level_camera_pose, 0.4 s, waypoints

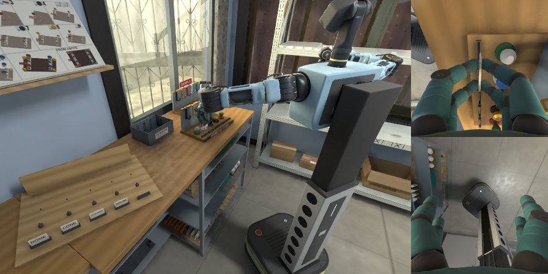R 684 405 1221, 0 100 0, 94 0 -34, 112, tips 19 -66 131, 19 66 131, -19 66 131, -19 -66 131. L 1 560 1093, 0 100 1, -78 0 62, 0, tips 19 8 130, 19 -6 131, -19 -7 131, -19 7 131. Base. Camera 676, 0 52 86, 100 0 0
R671601555500600500594500466112t500500500i500500500m500500500r500500500 L500640523500600501422500562000t500500500i500500500m500500500r500500500 B500500500

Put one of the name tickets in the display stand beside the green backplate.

L499649522500600500420500559000t500493497i500511495m500512495r500488495
